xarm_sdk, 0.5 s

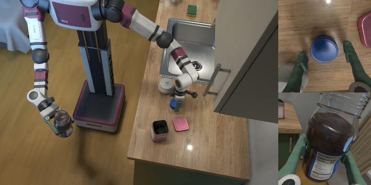R 609 77 1067, 52 84 -15, 85 -51 11, 75. L 302 599 945, 0 0 -100, 98 18 0, 83. Camera 1024 475 2162, -52 -6 -85, -18 98 3
right.set_servo_cartesian([608.6, 77.1, 1066.9, 143.0, -79.4, 95.5])
right.set_gripper_position(634)
left.set_servo_cartesian([301.9, 598.9, 944.7, 179.9, 0.0, 100.5])
left.set_gripper_position(706)

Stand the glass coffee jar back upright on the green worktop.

right.set_servo_cartesian([608.1, 76.6, 1068.0, 142.8, -79.5, 95.7])
right.set_gripper_position(556)
left.set_servo_cartesian([328.1, 557.5, 1005.7, 180.5, 2.4, 74.3])
